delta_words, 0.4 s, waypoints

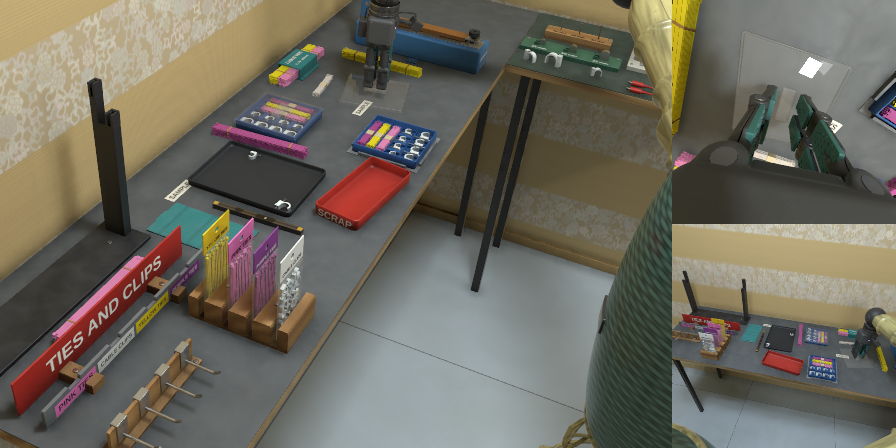R 150 798 1602, 0 100 0, -20 0 -98, 27. Base. Camera 841, 5 60 80, 100 -8 0

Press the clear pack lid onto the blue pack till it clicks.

R down 14 near 1
